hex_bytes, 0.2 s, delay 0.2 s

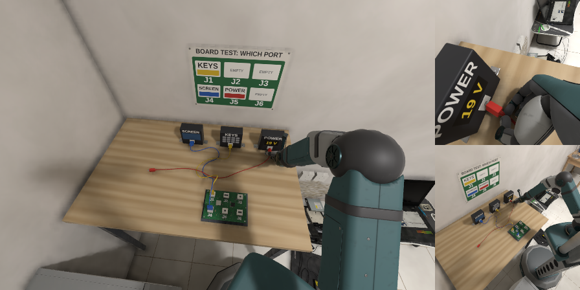R 252 716 525, -50 58 64, 77 64 2, 0, tips 18 36 106, 19 53 108, 7 43 71. Base. Head 38 51. Camera 734, 0 77 64, 100 0 0

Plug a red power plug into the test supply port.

82F81181B800800800FE68008008007FF7F37F9800800800800800800800800
